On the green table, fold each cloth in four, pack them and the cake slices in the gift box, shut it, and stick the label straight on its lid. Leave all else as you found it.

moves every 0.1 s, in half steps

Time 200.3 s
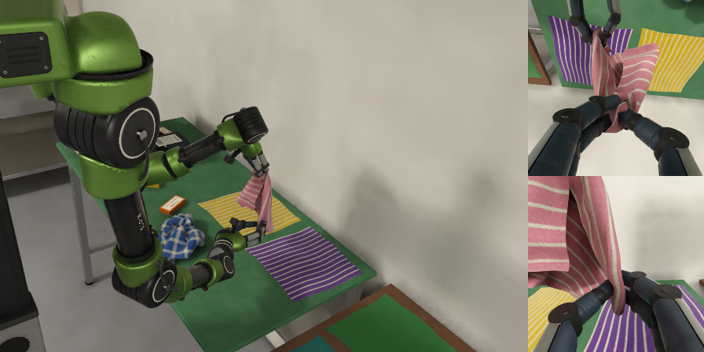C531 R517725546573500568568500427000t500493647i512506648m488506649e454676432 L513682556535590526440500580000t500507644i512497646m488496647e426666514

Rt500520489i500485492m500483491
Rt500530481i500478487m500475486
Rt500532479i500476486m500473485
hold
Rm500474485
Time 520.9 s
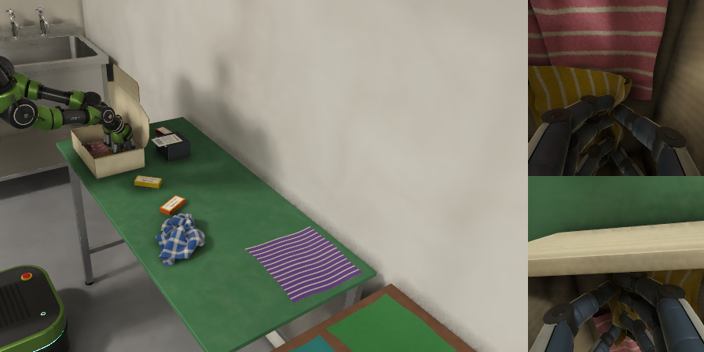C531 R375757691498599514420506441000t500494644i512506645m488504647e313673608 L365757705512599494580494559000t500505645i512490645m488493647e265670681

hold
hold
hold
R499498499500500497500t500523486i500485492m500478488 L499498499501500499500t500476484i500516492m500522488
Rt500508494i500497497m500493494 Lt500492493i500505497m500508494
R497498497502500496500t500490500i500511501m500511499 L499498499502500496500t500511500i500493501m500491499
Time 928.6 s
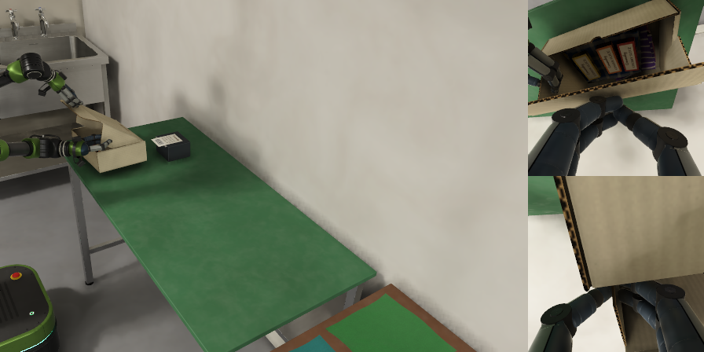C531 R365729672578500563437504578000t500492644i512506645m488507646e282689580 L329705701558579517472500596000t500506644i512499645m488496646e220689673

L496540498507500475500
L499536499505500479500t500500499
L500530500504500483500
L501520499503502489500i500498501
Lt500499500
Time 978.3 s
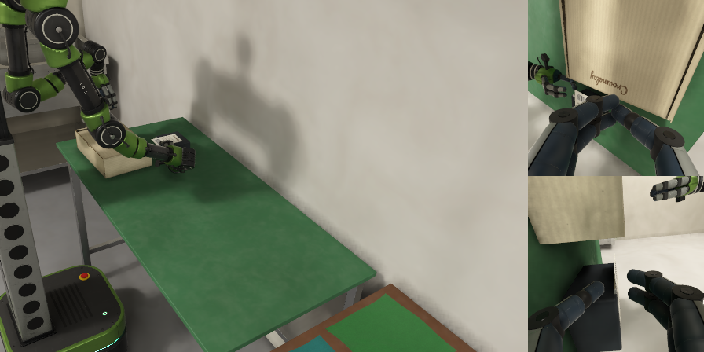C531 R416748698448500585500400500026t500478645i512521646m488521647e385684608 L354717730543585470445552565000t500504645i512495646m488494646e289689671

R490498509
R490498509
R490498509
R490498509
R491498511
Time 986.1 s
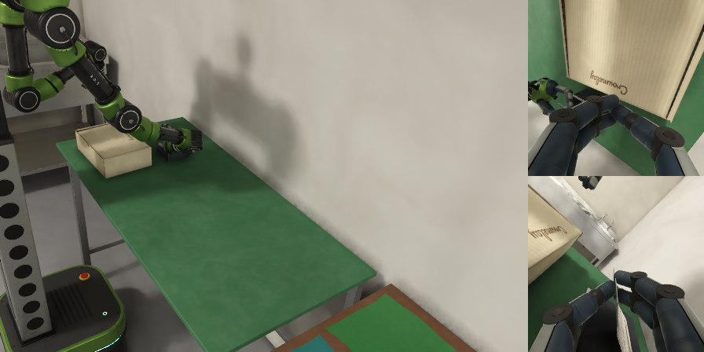C531 R411735713447500585554423533000t500493644i512506646m488504646e395676622 L354717730543585470445552565000t500504645i512495646m488494646e289689671

R504486502497500506500
R504486502497500506500
R506486503497500506500
R506486503
R504486502498500504500
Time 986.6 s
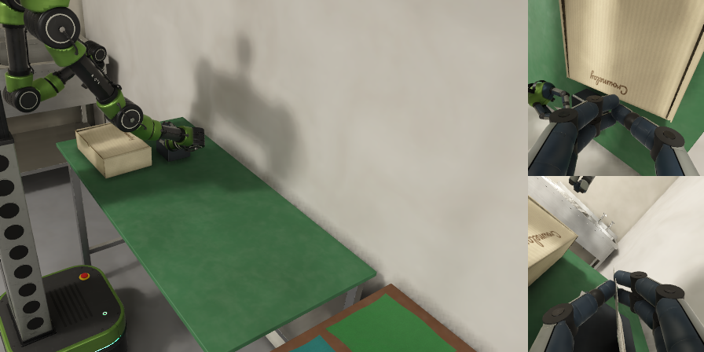C531 R413732714447500585557426535000t500493644i512506646m488504646e396676623 L354717730543585470445552565000t500504645i512495646m488494646e289689671

R501486501498500504500
R501484501498500504500
R501484501497500503500
R500484500497500503500
R499484499
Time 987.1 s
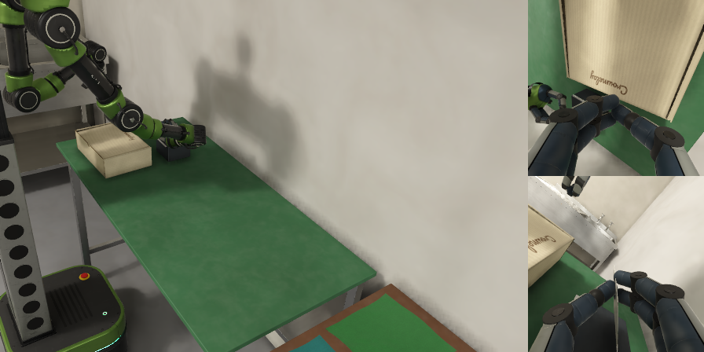C531 R413729715447500585559428536000t500493644i512506646m488504646e396676623 L354717730543585470445552565000t500504645i512495646m488494646e289689671

R499484499
R499482499
R497484497
R497484497
R497484497
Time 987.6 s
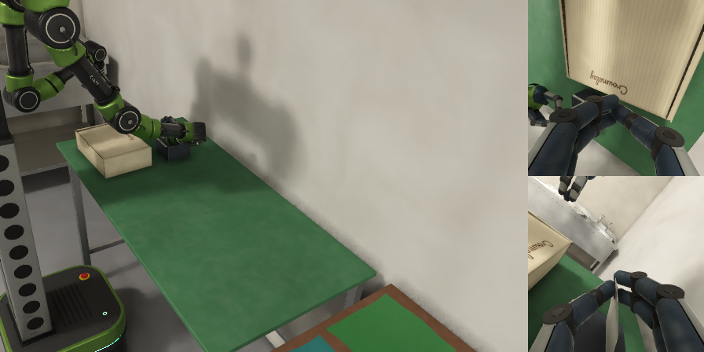C531 R413726715447500585559428537000t500493644i512506646m488504646e395677621 L354717730543585470445552565000t500504645i512495646m488494646e289689671

R497482497
R497484497
R497484497
R497488497
hold
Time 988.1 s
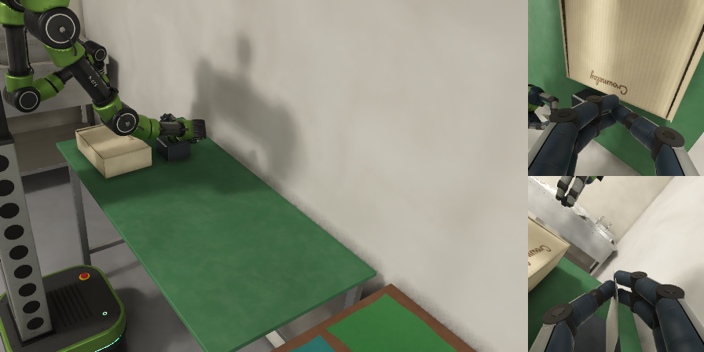C531 R413723715447500585559428537000t500493644i512506646m488504646e393678620 L354717730543585470445552565000t500504645i512495646m488494646e289689671

Rt500513494i500489495
hold
hold
R494486497
R487476495
R469466493
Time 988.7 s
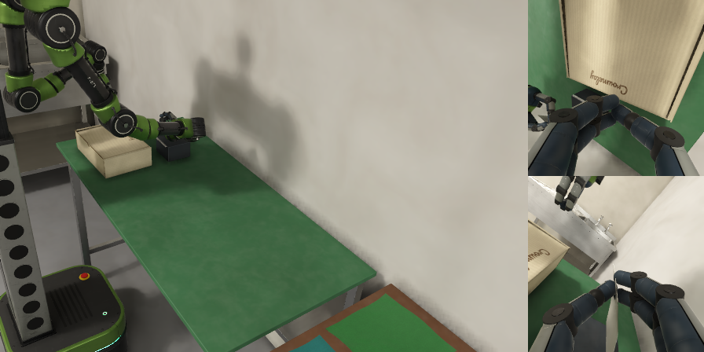C531 R412721714447500585559428537000t500493644i512506646m488504646e392679619 L354717730543585470445552565000t500504645i512495646m488494646e289689671

R451464491
R437468487501498499500
R427478485
R426486487501496501500
R423492489
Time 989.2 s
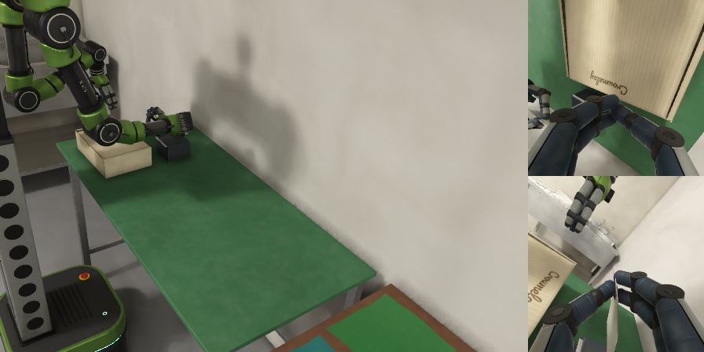C531 R400716712446500584558428537000t500493644i512506646m488504646e381685611 L354717730543585470445552565000t500504645i512495646m488494646e289689671

R423494489
R423498489
R423498487501498499500
R423498487
R423498487
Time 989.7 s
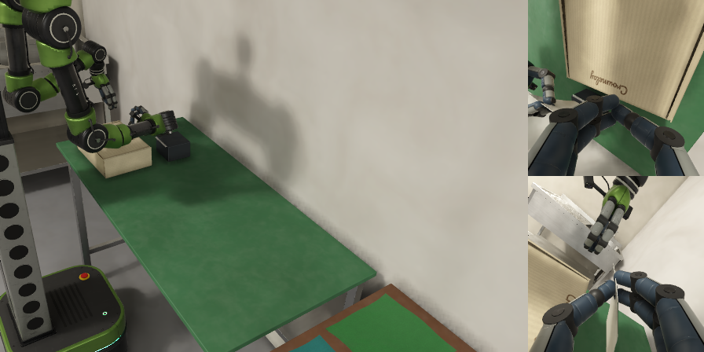C531 R384715710445500584558428538000t500493644i512506646m488504646e371688604 L354717730543585470445552565000t500504645i512495646m488494646e289689671

R424498485501498501500
R424500482
R426504481500498500500
R427514477500498500500
R432522479
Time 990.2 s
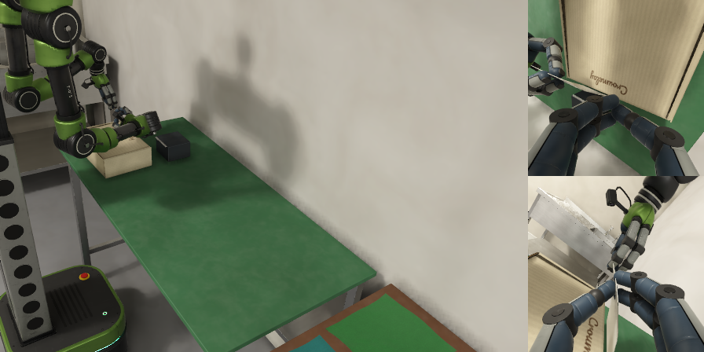C531 R368716707444500583558428538000t500493644i512506646m488504646e363689595 L354717730543585470445552565000t500504645i512495646m488494646e289689671

R443524479
R460522483500498500500
R478516488
R489508494
hold
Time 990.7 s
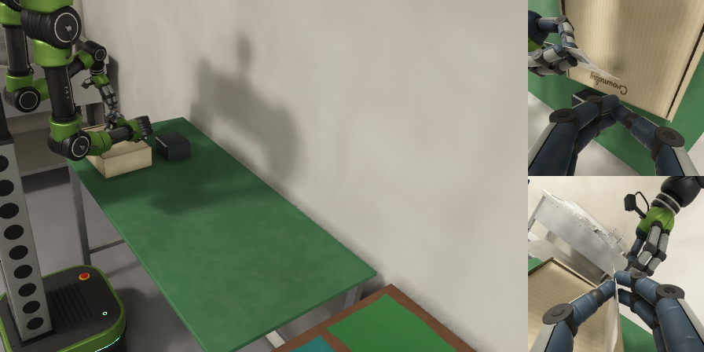C531 R360720704444500583557428539000t500493644i512506646m488504646e360689591 L354717730543585470445552565000t500504645i512495646m488494646e289689672

hold
hold
R499500499
R501504499 L499502496
R503506500 L500504497499500501500
R503510500 L502506496497500503500
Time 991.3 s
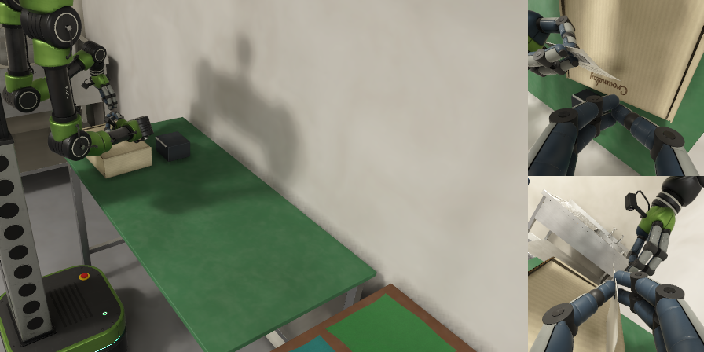C531 R360721704443500583557428539000t500493644i512506646m488504646e361689591 L354718730543585470445552565000t500504645i512495646m488494646e289689671

R501510501 L502508496497500503500
R500512500 L503508494496498504500
R500514500 L503510494
R497512497 L503510494496498504500
R496510496 L502512493494500503500
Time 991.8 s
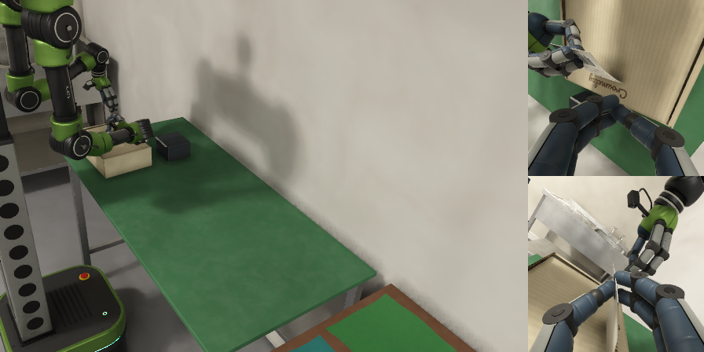C531 R360724705444500583557428539000t500493644i512506646m488504646e361689592 L355720729541585467443552563000t500504645i512495646m488494646e289689673

R493508493 L503512494494500503500
R489508491 L503512494496500504500
R489506491 L503510494496500504500
R489506491 L502510493496498504500
R491506490 L503510494
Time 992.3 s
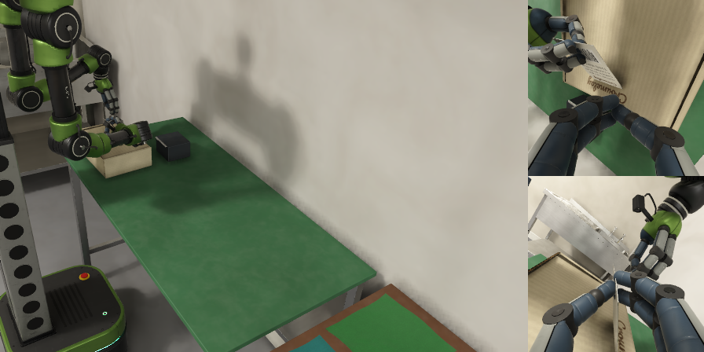C531 R359725703443500583557428539000t500493644i512506646m488504646e360689591 L356723728539585464441553561000t500504645i512495646m488494646e290689674

R489506488 L503510494497498503500
R488506490 L503510494496500504500
R489506491 L503510494496500504500
R489508491 L503510494496500504500
R491508490i500488494 L503512494494500503500
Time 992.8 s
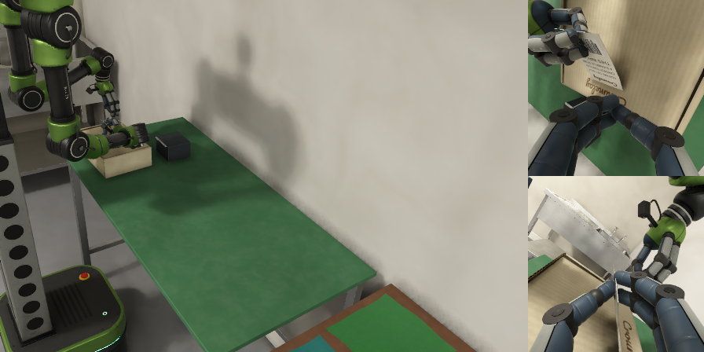C531 R357727702444500583557428539000t500493644i512506646m488504646e360689589 L357725727537585462439553559000t500504645i512495646m488494646e291689675

R491508490 L503512494494498503500
R490510492 L503512494496498504500
R490510492 L502512493496498504500
R490510492 L502512493496500504500
R493508493 L503510494
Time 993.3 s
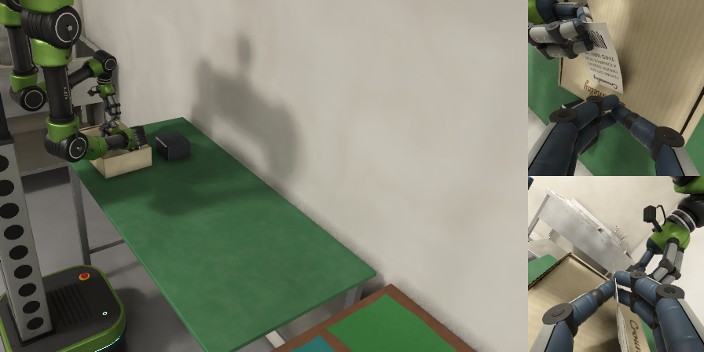C531 R355729700444500583557428539000t500493644i512506646m488504646e359689588 L358728726535584459437554556000t500504645i512495646m488494646e292689676

R495506494 L502508496497500503500
hold
R497502497
hold
R499500499
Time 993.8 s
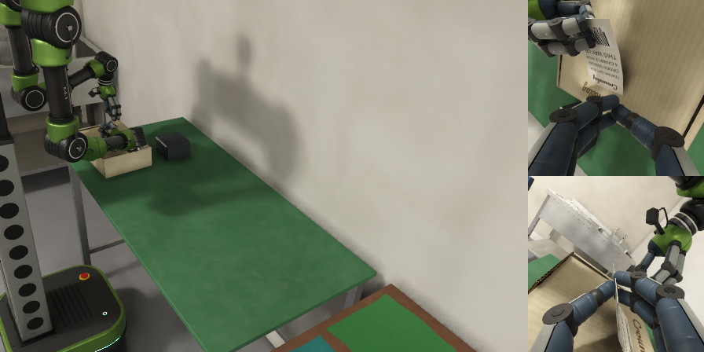C531 R354730700444500583557428539000t500493644i512506646m488504646e359689588 L358729726534584458437554556000t500504645i512495646m488494646e293689677

hold
hold
hold
L500498497
hold
hold
L500498497
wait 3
L500500497
L502502493
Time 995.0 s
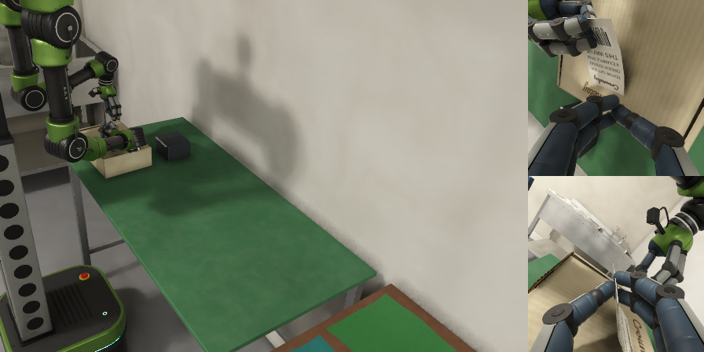C531 R354730700444500583557428539000t500493644i512506646m488504646e359689588 L358729726534584458437554556000t500504645i512495646m488494646e293689677

L503504489
R499498499500502500500 L505506487
L505506487
L505506487
R497500500500502500500 L505506487
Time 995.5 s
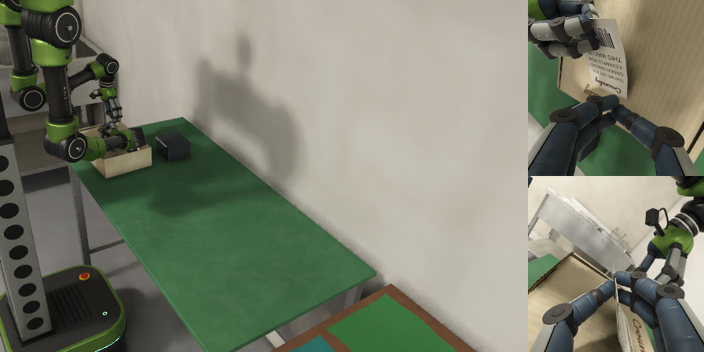C531 R354730700444500583558428539000t500493644i512506646m488504646e359689588 L360730723534584458437554556000t500504645i512495646m488494646e292689676

L505506487
L505506487
L503506486
R499498499500502500500 L503506486
L505506487
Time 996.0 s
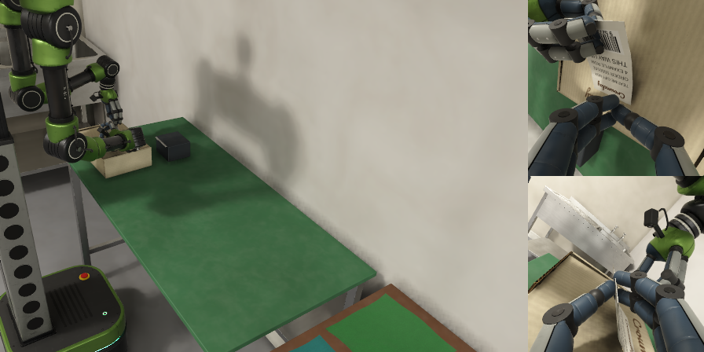C531 R354730700445500584558428538000t500493644i512506646m488504646e358689587 L361732721534584458437554556000t500504645i512495646m488494646e291689676

R497498497 L505506487
L506506486
R499500499500502500500 L505506487
L505506487
R497498500 L505506487
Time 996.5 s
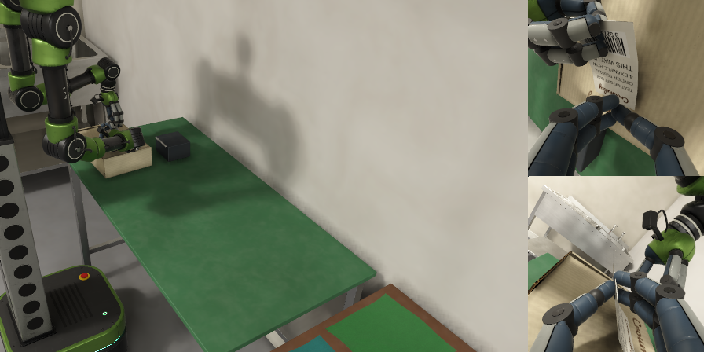C531 R354730700446500584559428538000t500493644i512506646m488504646e358689587 L362733719534584458437554556000t500504645i512495646m488494646e290689675

L506506486
R497498500500502500500 L506504486
R499500499 L505504487
L505504487
R497500497501502499500 L503504492
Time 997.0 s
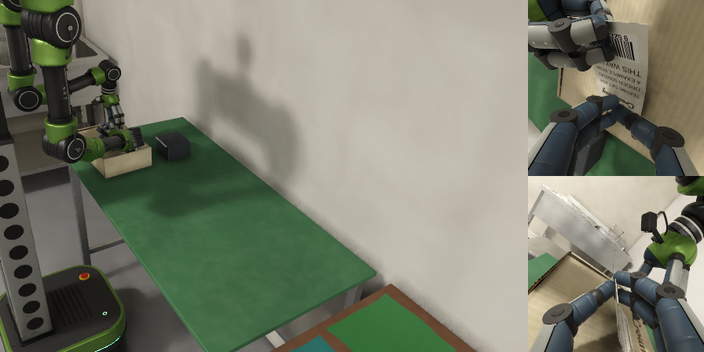C531 R354730700447500585559428537000t500493644i512506646m488504646e358689586 L363735716534584458437554556000t500504645i512495646m488494646e290689675

hold
hold
R499498499500500500500
hold
hold
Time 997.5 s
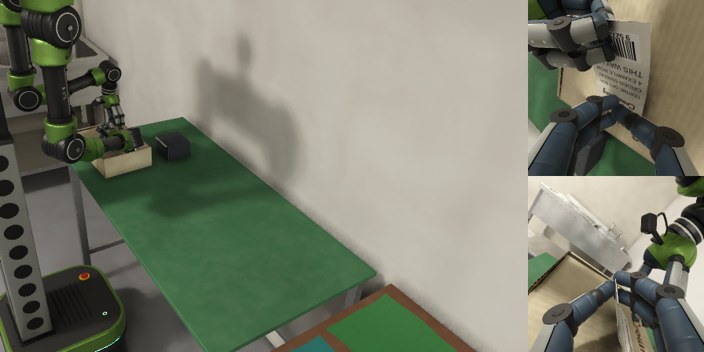C531 R354730700447500585559428536000t500493644i512506646m488504646e358689586 L364735716534584458437554556000t500504645i512495646m488494646e290689675

R499500499
L500500497
L502502496
L502504493
L502506493
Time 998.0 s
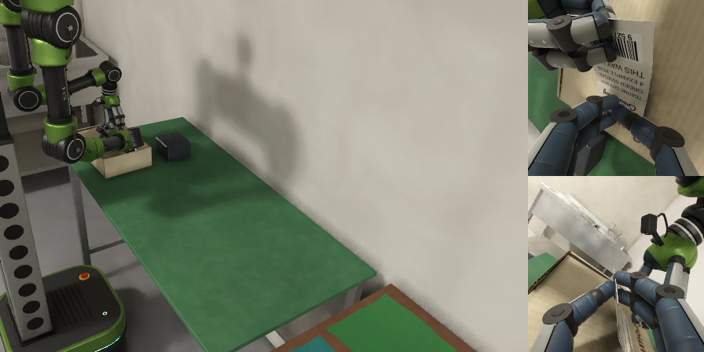C531 R354730700447500585559428536000t500493644i512506646m488504646e358689586 L364736715534584458437554556000t500504645i512495646m488494646e290689675

L502506493
L503506494
R500500500 L503506494
L503506494
L502506493
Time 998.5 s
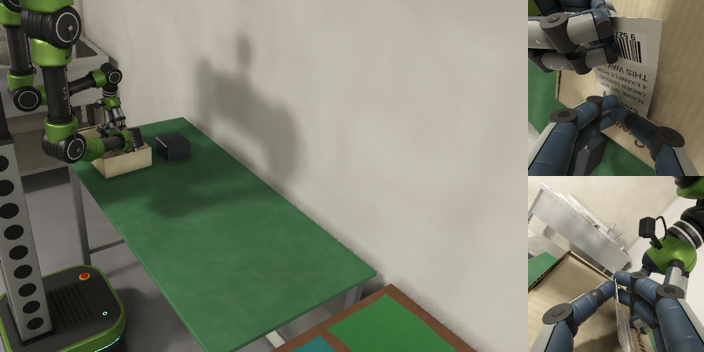C531 R354730700447500585559428536000t500493644i512506646m488504646e358689586 L365737715534584458437554556000t500504645i512495646m488494646e290689675

Rm500487494 L500506494
L500506494
L502508496
R500500497 L502508496
L502508496
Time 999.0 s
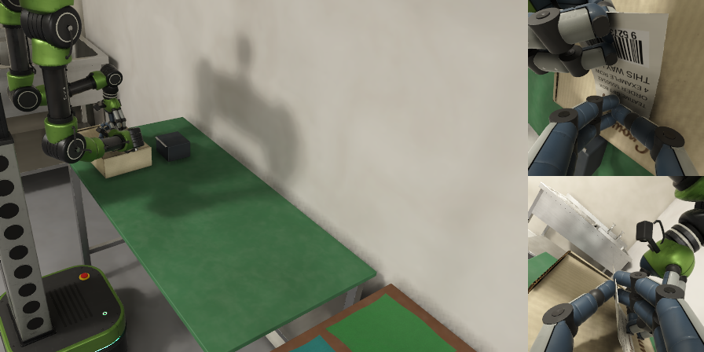C531 R354730700447500585559428536000t500493645i512506646m488504646e358689586 L365739714534584458437554556000t500504645i512495646m488494646e289689675

R501500499 L500508497
L500508497
L499508499500498500500
L499508499
L497510497
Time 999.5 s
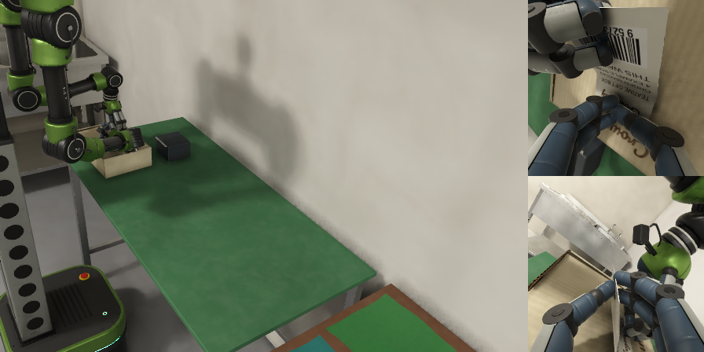C531 R354731700447500585559428536000t500493645i512506646m488504646e358689586 L366741714535584458436554555000t500503644i512495646m488494646e289689675

L499510496t500494498i500506498m500505498
L499512496t500490495i500511496m500509496
L499496499t500488494i500513495m500511495
L499494499t500489495i500511495m500510496
Lt500493497i500507496m500506497
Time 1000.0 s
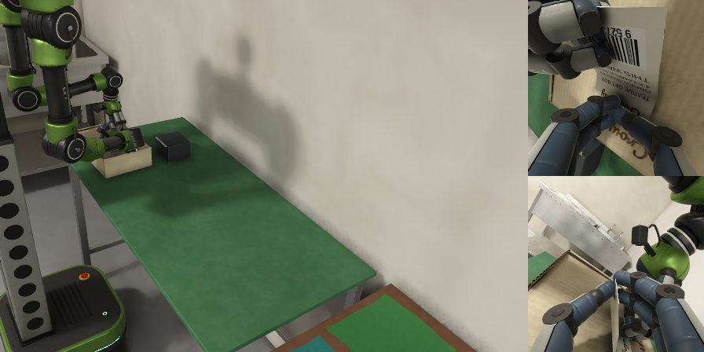C531 R354731700447500585559428536000t500493645i512506646m488504646e358689586 L366741714535584458436554555000t500500644i512496646m488495646e289689675

Lt500497498i500504497m500503498
Lt500498498i500504498
Lt500494496i500507497m500506497
R500500500 Lt500499499i500503499m500502499
R501500501 Lt500502501i500501500m500499501
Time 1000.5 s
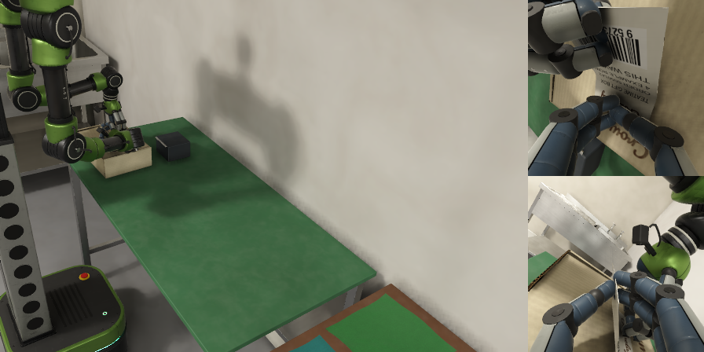C531 R354731701447500585559428536000t500493645i512506646m488504646e358689586 L366741714535584458436554555000t500502643i512495646m488494645e289689675

R503500503
Lt500501500i500501500
hold
Li500501499m500501499
hold
